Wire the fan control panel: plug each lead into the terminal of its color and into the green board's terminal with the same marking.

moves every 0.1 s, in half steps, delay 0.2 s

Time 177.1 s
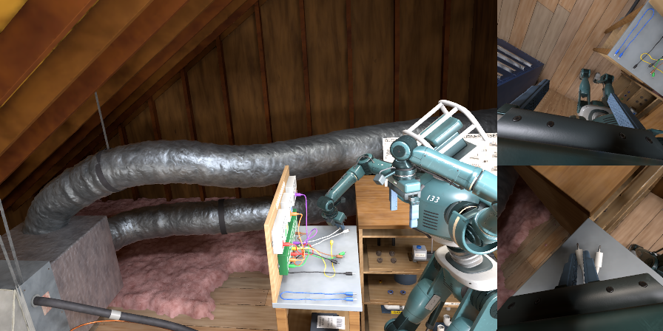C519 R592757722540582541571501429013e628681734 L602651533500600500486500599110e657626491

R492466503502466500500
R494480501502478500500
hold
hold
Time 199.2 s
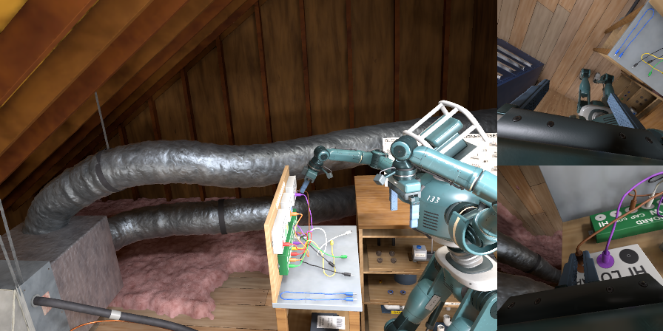C519 R546707728453588510481500402013e642678738 L602651533500600500486500599110e657626491

R502498502
hold
hold
R498500502500502500500
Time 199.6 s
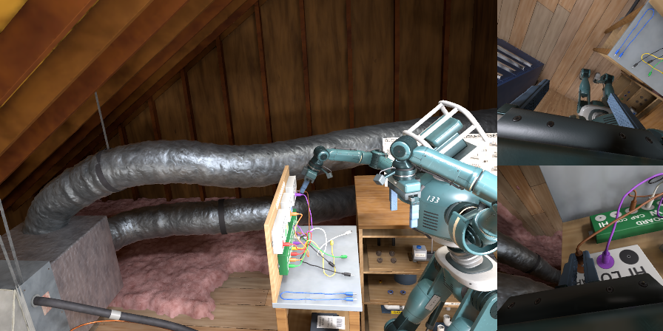C519 R546707728453588509481501402013e642678738 L602651533500600500486500599110e657626491

hold
hold
R502498500499502494500
R504496498496502483500
R502496498495502485500
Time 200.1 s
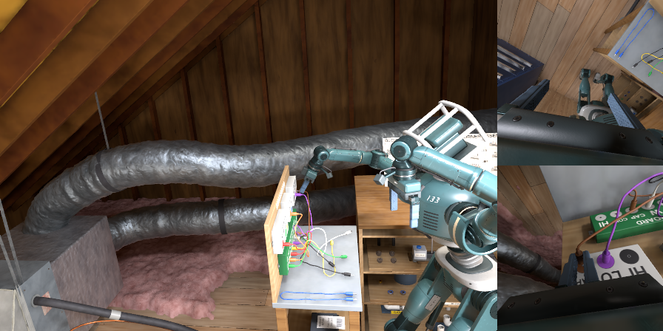C519 R546707728454588510481501402013e642678738 L602651532500600500486500599110e657626491

R496498502
R494500503
R492500503
R490500503
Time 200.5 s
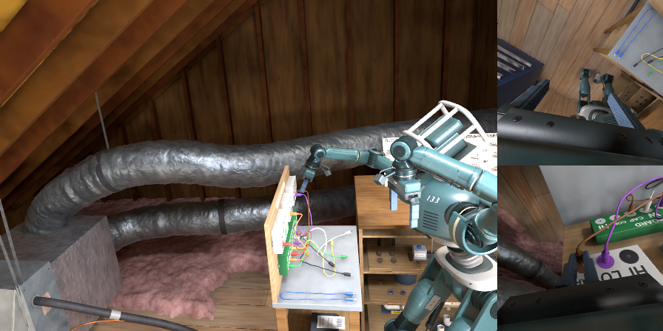C519 R546706728461592508480500402013e639676737 L602651532500600500486500599110e657626491

R490500503
R494498503500500500500
hold
hold
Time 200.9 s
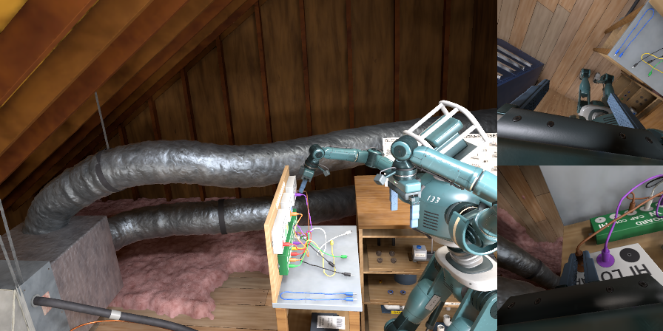C519 R545706728461592508480500402013e637675737 L602651532500600500486500599110e657626491

R496500502
R494500501
R490500503
R485500505
R483500504
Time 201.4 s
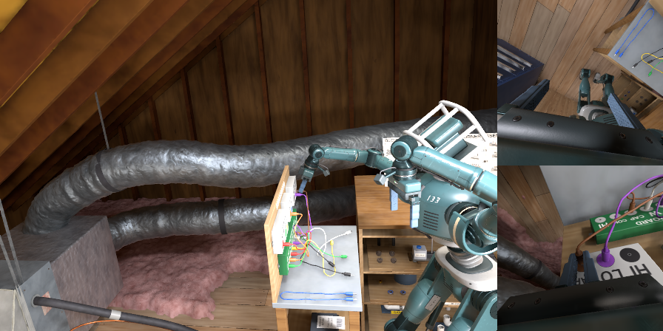C519 R545706728461592508480500402013e637675737 L602651532500600500486500599110e657626491

R481500504
R477500506
R475500507
R475500507
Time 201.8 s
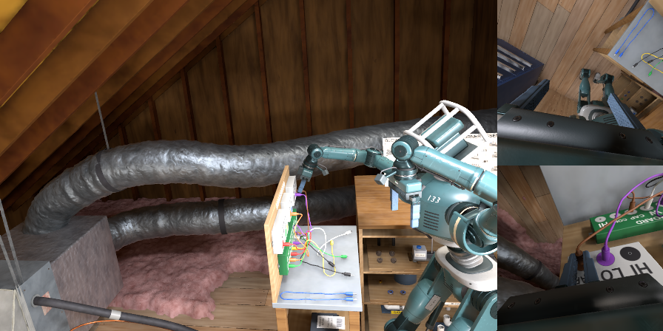C519 R544706729463592508480500402013e635674736 L602651532499600500486500599110e657626491

R471500507
R467500509
R463500508
R494506501500500500500
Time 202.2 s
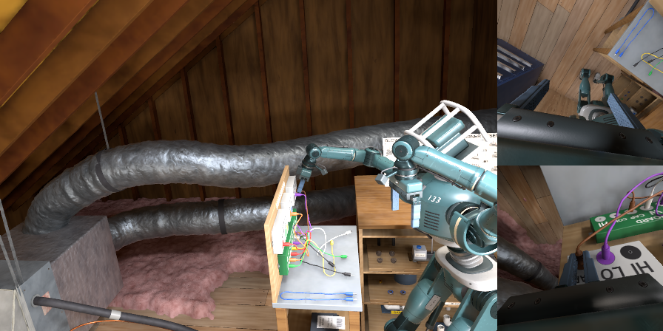C519 R543706729464593507481500402013e633673736 L603651532499600500486500599110e657626491

hold
hold
hold
hold
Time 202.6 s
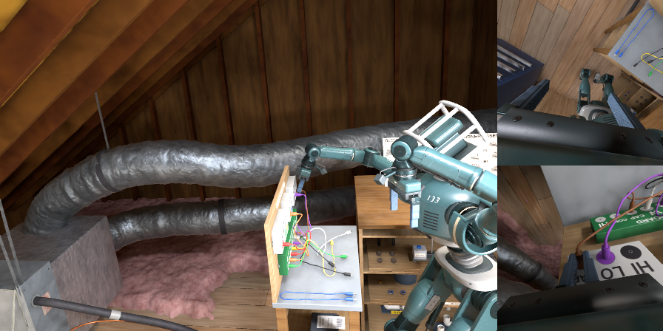C519 R543706729466594507481500402013e633673736 L602651533500600500486500599110e657626491

hold
R496506500
R500506500
hold
hold
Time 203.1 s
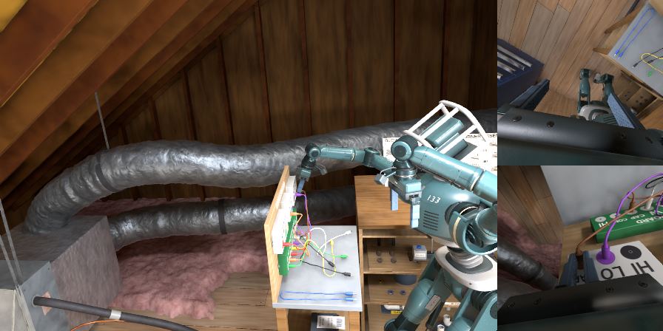C519 R543706729465593507481500402013e633674736 L602651532499600500486500599110e657626491

hold
R500500500500500500500
hold
hold
hold
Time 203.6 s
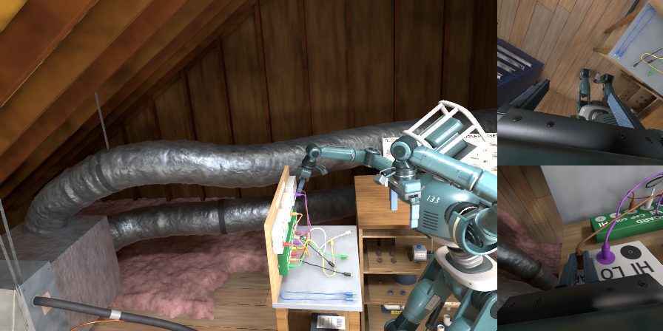C519 R543706729464593507481500402013e634674736 L602651532500600500486500599110e657626491

R500500500500500500512
hold
hold
hold
R500500498
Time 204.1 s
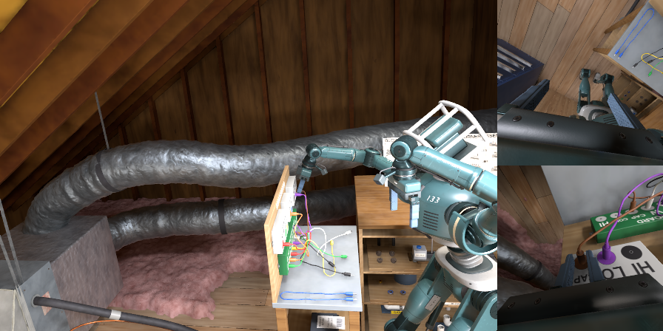C519 R543706729464593508481500402025e634674736 L602651533500600500486500599110e657626491

R504496498498504498500
R512488497498510498500
R521478492500518500500
R534472485502524502500
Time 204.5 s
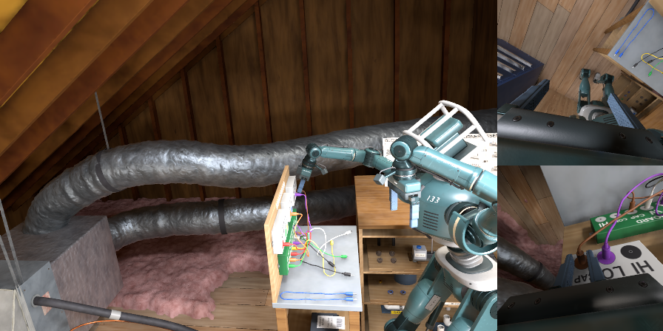C519 R544705729465593508479500402025e634674736 L602651533500600500486500599110e657626491

R544474479502530502500
R549482471500536502500
R548492463500538504500
R547502457502540502500
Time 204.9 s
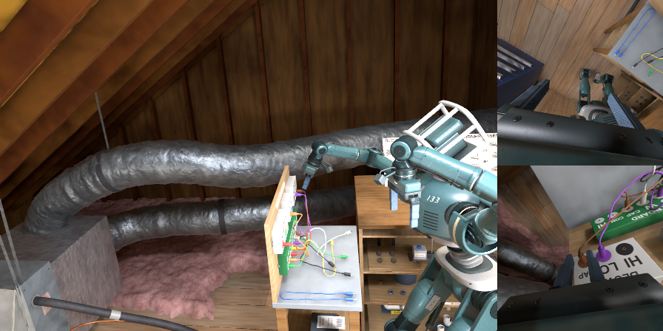C519 R552700725466593516460500408025e637675737 L602651533500600500486500599110e657626491

R545510454502540502500
R541514452502538502500
R537518452502538500500
R533522451502538500500
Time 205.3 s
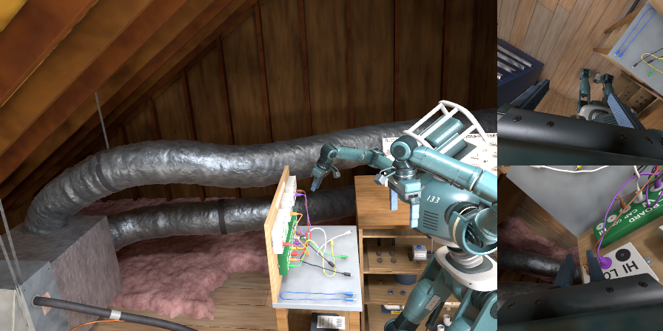C519 R562701716469591527435500424025e639676737 L602651533500600500486500599110e657626491

R531524449502538502500
R529526449502540502500
R528528449502540500500
R526530448502538500500
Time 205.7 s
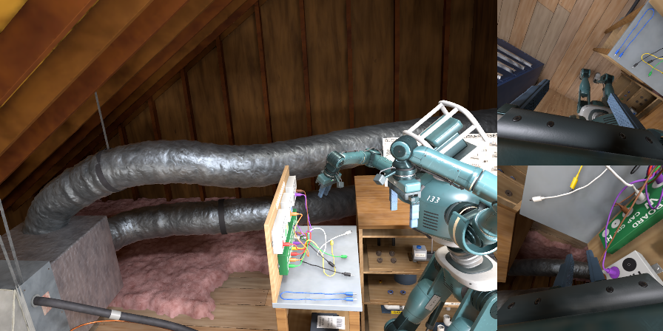C519 R569705705476590537416500446025e635674736 L602651533500600500486500599110e657626491

R524532446502538500500e446478476
R522534448502540500500e444478474
R520534448504540500500e439488469
R520536448504540500500e439492467
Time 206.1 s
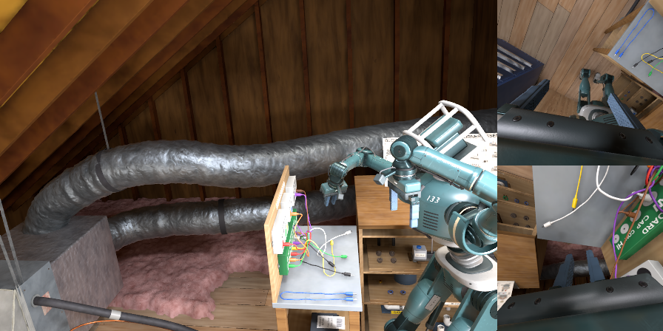C519 R575712694487589544404500472025e624671732 L602651533500600500486500599110e657626491

R516536447502538500500e443482464
R513538449502538500500e446472458
R513538449502540500500e447470452
R511540451502540500500e449472448
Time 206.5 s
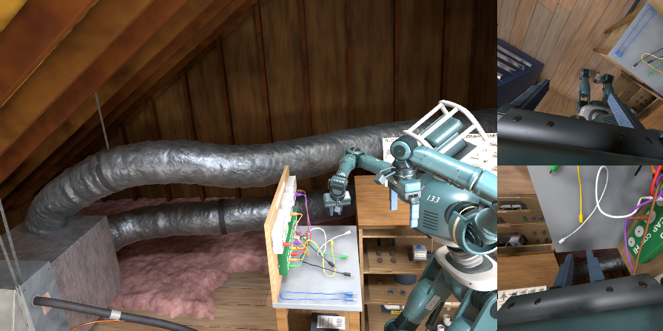C519 R579719682500587548400500501025e611667725 L602651533500600500486500599110e657626491

R509542451502540498500
R509542453502538498500
R507544452502538498500
R505546454502538498500
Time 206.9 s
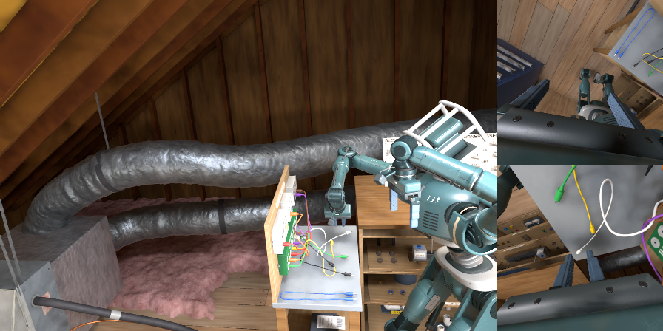C519 R581728672515586549405500530025e599662714 L602651533500600500486500599110e657626491

R505548456502538498500
R502550460502538498500
R500552462502538498500
R500552466502538498500
